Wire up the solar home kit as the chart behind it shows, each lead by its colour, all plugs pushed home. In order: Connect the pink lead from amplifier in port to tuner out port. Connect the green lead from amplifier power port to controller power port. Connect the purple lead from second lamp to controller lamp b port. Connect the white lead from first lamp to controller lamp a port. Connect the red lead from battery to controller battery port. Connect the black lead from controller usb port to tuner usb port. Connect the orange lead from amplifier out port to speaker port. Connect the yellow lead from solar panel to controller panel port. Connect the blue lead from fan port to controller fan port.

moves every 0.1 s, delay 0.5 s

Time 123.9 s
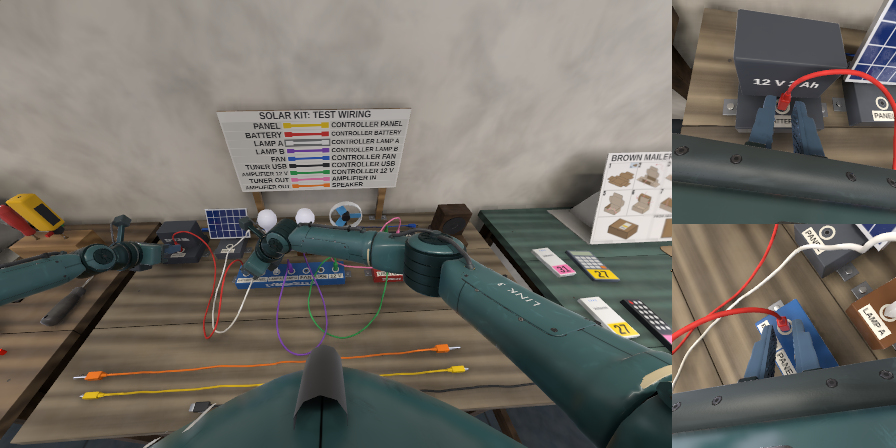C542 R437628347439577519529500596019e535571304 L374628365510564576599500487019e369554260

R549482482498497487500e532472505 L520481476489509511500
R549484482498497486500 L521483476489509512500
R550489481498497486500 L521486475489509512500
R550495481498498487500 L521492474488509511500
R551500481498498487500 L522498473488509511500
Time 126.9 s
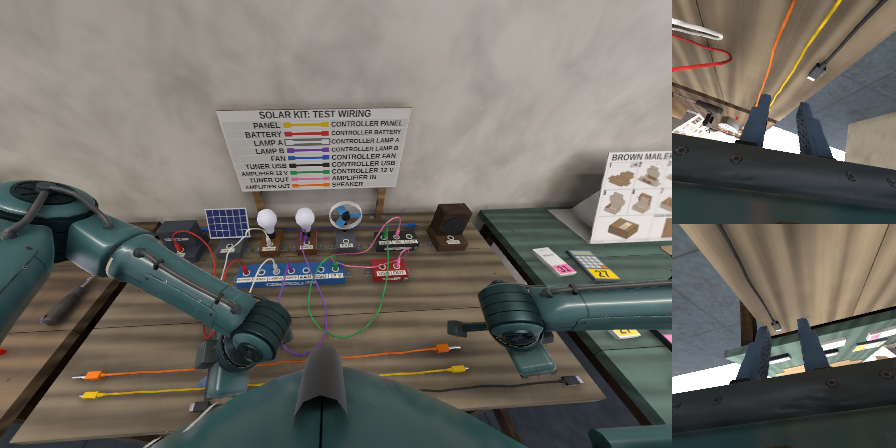C542 R591621287558581503499498600030e623543270 L438621279434575498516512402030e407546300

R502504499500500499500 L501504499499501500500
hold
hold
hold
R509504501 L490504500500500500497
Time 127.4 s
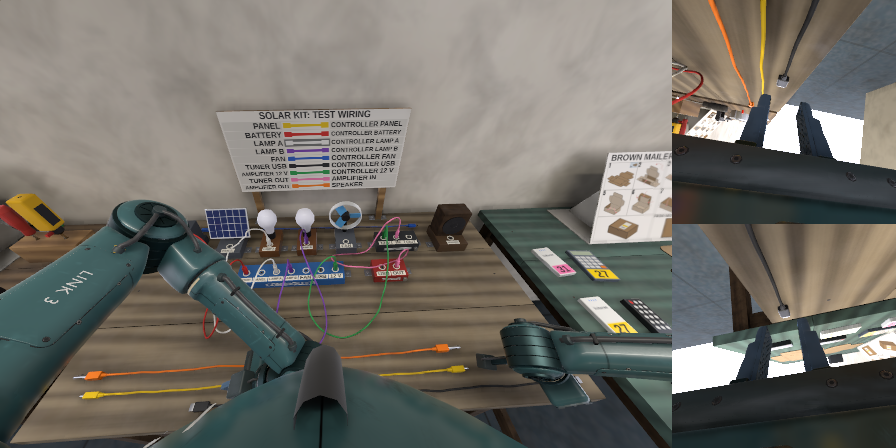C542 R608630280570571503495501600030e628549258 L446630271423564496505501400030e430557305

R519509501 L479509500
R527513501 L471514500
R530515501 L469516501
R523516501 L476516501
R513515501 L485515500
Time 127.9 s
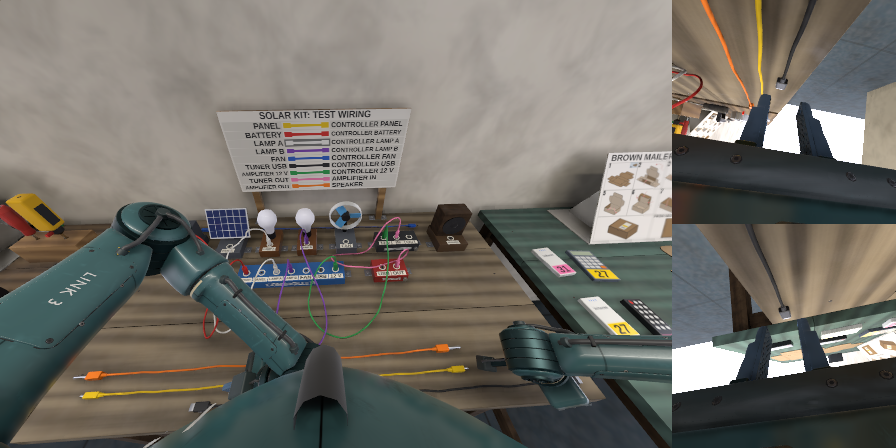C542 R609631280570571503495500600030e628550258 L445630271424564497504500400029e431558305

R507513501 L492513500
R504510500 L497510500
R501505500 L499505500
R500503500
hold
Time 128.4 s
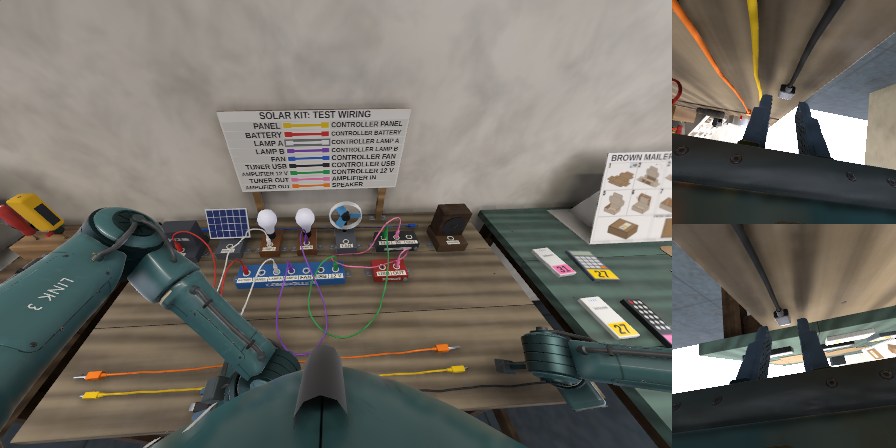C542 R622638281571571503495501600030e630548251 L432638271423564496505500400027e421559303

hold
hold
R500502500500500501470 L500502500500500499473
hold
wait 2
L500501500
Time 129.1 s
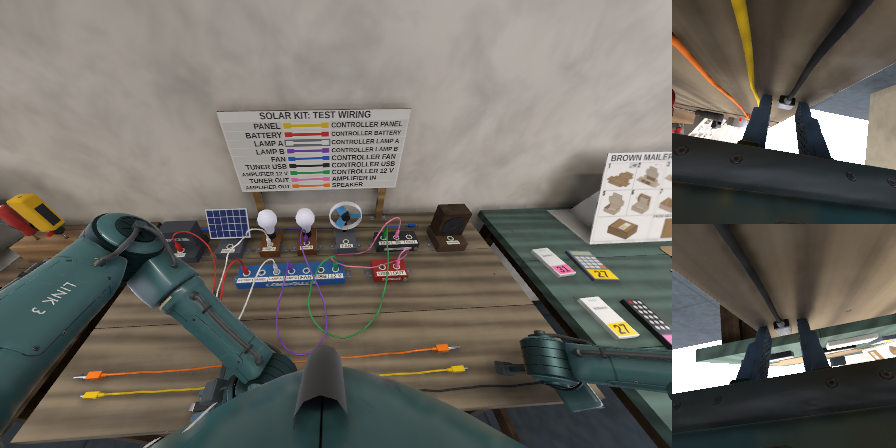C542 R623641281571570503495500600030e629549253 L430641272423564497504500400027e420561302

R499497500 L501497500
R496490501 L503490501
R490479506500500503500 L508480505500499497500
R483471511500500507500 L512473511500499493500
R476469517499500512500 L515471519500500489500
R471468523499500515500 L517470525501500485500
